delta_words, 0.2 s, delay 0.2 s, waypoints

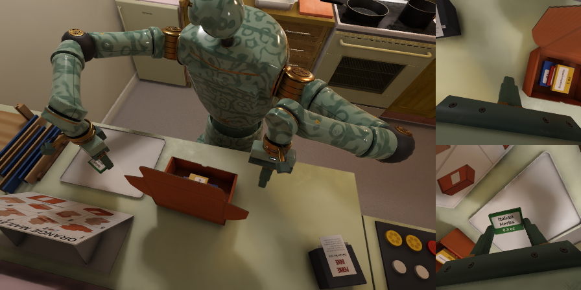R -343 604 358, 2 100 -1, -79 2 62, 63. L 148 571 271, -10 94 -33, -96 0 29, 0. Base. Camera 711, 3 82 57, 100 -4 0

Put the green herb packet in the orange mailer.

R right 100 ccw 3 close 3 L up 1 near 1 open 1 B500499500
